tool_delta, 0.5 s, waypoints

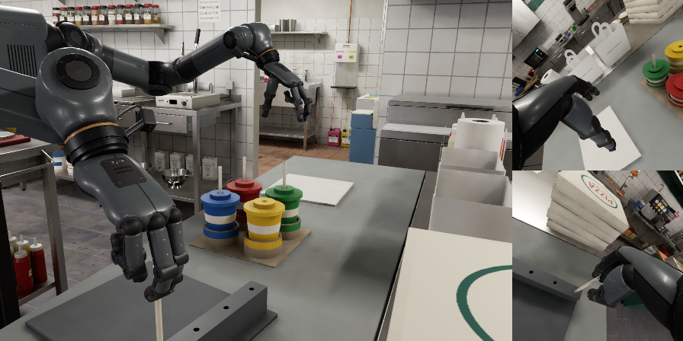R -112 235 414, -1 100 0, 74 1 -68, 24, tips 17 27 123, 25 67 125, 6 67 124, -13 40 67. L 74 150 1111, -1 100 0, -86 -1 50, 92, tips 17 8 123, 29 -101 125, 6 -101 125, -13 -40 66. Camera 392, 0 26 96, 100 -1 0

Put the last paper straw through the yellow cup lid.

R500500500500500500492t506507500i500495499m500500500r500500500 L500500500t500500500m500500500r500500500
